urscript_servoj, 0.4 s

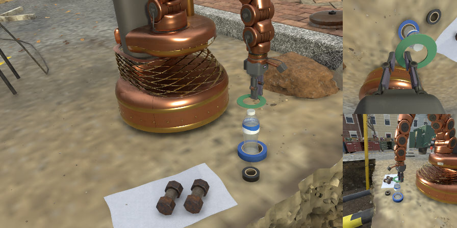R joints -3 16 -4 28 16 7 -20, 517 48 243, -1 0 -100, 25 -97 0, 24. Torso joints 95. Camera 1241 -739 802, -75 43 -51, 55 82 -12
servoj([-0.0568, 0.2877, -0.0749, 0.4817, 0.2761, 0.1227, -0.3422])
rq_move(192)
set_torso([0.095])

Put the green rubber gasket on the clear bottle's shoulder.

servoj([-0.0422, 0.3260, -0.0732, 0.4665, 0.2663, 0.1031, -0.3450])
rq_move(255)
